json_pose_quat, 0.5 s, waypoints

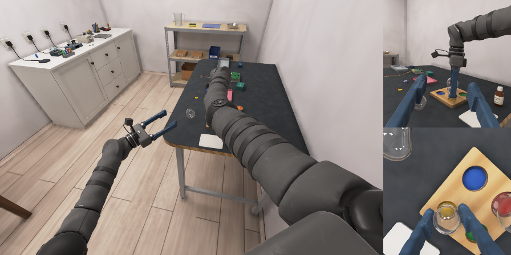R 694 -423 48, 4 1 -100, 29 -96 0, 39. L 653 -156 161, 26 -96 13, -95 -28 -11, 70. Camera 96 -32 632, 67 -29 -68, -39 -92 0
{"right": {"position": [0.694, -0.423, 0.048], "rotation": [0.001, -0.989, -0.146, -0.019], "gripper": 0.039}, "left": {"position": [0.653, -0.156, 0.161], "rotation": [0.420, 0.501, -0.430, 0.623], "gripper": 0.070}}

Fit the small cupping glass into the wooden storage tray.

{"right": {"position": [0.694, -0.423, 0.034], "rotation": [0.001, -0.989, -0.145, -0.019], "gripper": 0.035}}
